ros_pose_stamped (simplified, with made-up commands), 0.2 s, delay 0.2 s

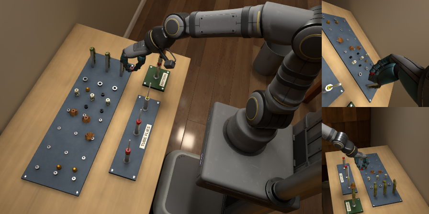R 466 -52 155, 0 -8 -100, 98 20 -1, 5, tips 13 32 105, 20 49 105, 5 50 105. Base. Camera 345 479 802, 0 -55 -84, -95 -25 16
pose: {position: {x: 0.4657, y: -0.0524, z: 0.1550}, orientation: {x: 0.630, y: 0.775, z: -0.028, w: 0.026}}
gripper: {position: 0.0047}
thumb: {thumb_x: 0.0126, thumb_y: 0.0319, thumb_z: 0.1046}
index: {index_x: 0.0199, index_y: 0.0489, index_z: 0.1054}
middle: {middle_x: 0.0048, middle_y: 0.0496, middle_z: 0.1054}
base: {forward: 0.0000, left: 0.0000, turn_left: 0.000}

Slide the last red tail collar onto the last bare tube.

pose: {position: {x: 0.4008, y: -0.0168, z: 0.1841}, orientation: {x: 0.539, y: 0.842, z: -0.017, w: 0.026}}
gripper: {position: 0.0000}
thumb: {thumb_x: 0.0121, thumb_y: 0.0392, thumb_z: 0.1022}
index: {index_x: 0.0197, index_y: 0.0450, index_z: 0.1043}
middle: {middle_x: 0.0047, middle_y: 0.0458, middle_z: 0.1035}
base: {forward: 0.0001, left: -0.0001, turn_left: -0.001}
